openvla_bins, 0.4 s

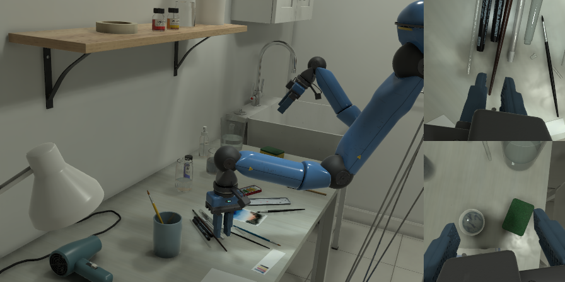R 298 -145 2002, -59 73 34, 17 -30 94, 94. L 29 261 1360, -6 95 31, 91 -7 40, 21. Camera 716, 6 -95 -31

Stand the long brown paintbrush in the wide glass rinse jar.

128 128 128 128 128 128 255 127 150 135 128 128 128 57
